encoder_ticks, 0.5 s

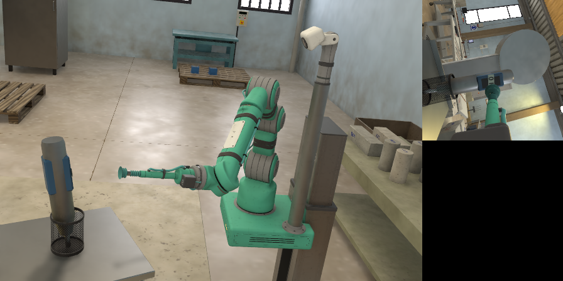R joints -63 1 38 86 -150 70 32, 563 555 1269, 92 36 17, -16 -7 99, 40. Torso joints 526. Camera 481 1622 1773, -12 -93 -35, -99 9 11
1328,2061,2479,3028,340,2847,2414,40,526

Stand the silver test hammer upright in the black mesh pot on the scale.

done
